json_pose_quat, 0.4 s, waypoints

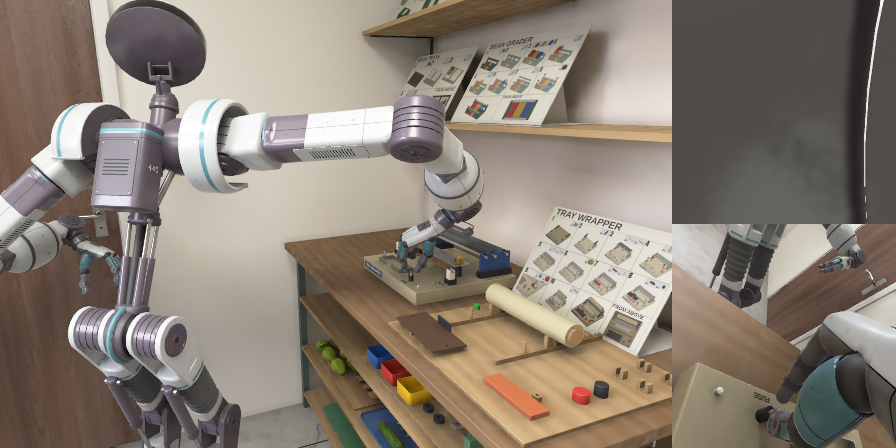R 366 -636 911, 26 18 -95, -32 94 9, 3, tips 22 41 153, 24 75 155, 8 54 91. L 154 340 844, -37 -28 -89, -25 95 -19, 93, tips 21 -1 153, 30 -115 154, 6 -115 154. Base. Camera -1045 -809 1397, 93 27 -24, 28 -96 -2
{"right": {"position": [0.366, -0.636, 0.911], "rotation": [0.144, -0.152, 0.975, 0.070], "gripper": 0.003, "thumb": [0.022, 0.041, 0.153], "index": [0.024, 0.075, 0.155], "middle": [0.008, 0.054, 0.091]}, "left": {"position": [0.154, 0.340, 0.844], "rotation": [0.202, 0.105, -0.966, 0.122], "gripper": 0.093, "thumb": [0.021, -0.001, 0.153], "index": [0.030, -0.115, 0.154], "middle": [0.006, -0.115, 0.154]}, "base": [0.000, 0.000, 0.000]}

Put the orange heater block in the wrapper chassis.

{"right": {"position": [0.349, -0.678, 0.943], "rotation": [0.134, -0.164, 0.975, 0.070], "gripper": 0.018, "thumb": [0.021, 0.029, 0.153], "index": [0.023, 0.087, 0.155], "middle": [0.008, 0.054, 0.093]}, "left": {"thumb": [0.022, -0.002, 0.153]}}
